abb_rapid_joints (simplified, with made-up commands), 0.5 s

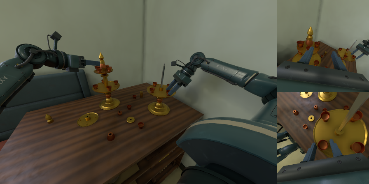R joints 66 105 -55 96 -57 82 -53, 359 -505 185, 36 40 -84, 74 -68 0, 44. L joints 87 -3 -50 53 -88 49 -26, 616 -181 347, 31 -92 -24, -95 -32 2, 60. Torso joints 265. Base. Head -39 29. Camera 100 -57 440, 68 -55 -48, -63 -78 0
T_ROB_R: MoveAbsJ [66.4,105.0,-54.6,95.6,-56.6,82.3,-53.3], v10, fine, tool0;
T_ROB_R: g_MoveTo 44.2;
T_ROB_L: MoveAbsJ [87.5,-3.2,-50.0,53.1,-87.8,48.8,-26.4], v10, fine, tool0;
T_ROB_L: g_MoveTo 59.8;
Set_torso [265.2];
Set_base [0.0,0.0,0.0];
Set_head [-39.0,28.6];

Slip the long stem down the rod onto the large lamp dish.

T_ROB_R: MoveAbsJ [70.9,111.3,-54.6,95.9,-47.6,80.3,-51.8], v150, fine, tool0;
T_ROB_L: MoveAbsJ [87.5,-3.3,-50.0,53.0,-87.7,48.8,-26.5], v10, fine, tool0;
Set_head [-39.2,28.6];
